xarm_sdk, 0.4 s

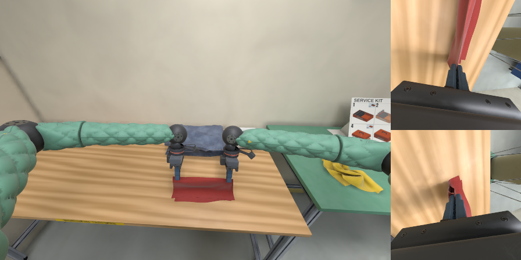R 604 -125 891, -29 0 -96, -96 0 29, 3. L 604 111 891, -30 0 -95, -95 0 30, 2. Base. Head 3 33. Camera 153 4 1454, 83 4 -55, 5 -100 0
right.set_servo_cartesian([603.9, -125.4, 891.2, 162.9, 0.0, -90.3])
right.set_gripper_position(22)
left.set_servo_cartesian([604.4, 111.0, 890.7, 162.4, 0.2, -90.2])
left.set_gripper_position(19)
base.move(0.0, 0.0, 0.0)
head.move(3.0, 32.9)

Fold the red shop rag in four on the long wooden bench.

right.set_servo_cartesian([639.1, -126.1, 860.4, 153.5, -0.3, -90.3])
right.set_gripper_position(26)
left.set_servo_cartesian([639.2, 111.4, 860.4, 153.2, 0.5, -90.2])
left.set_gripper_position(25)
base.move(0.1, -0.1, 0.0)
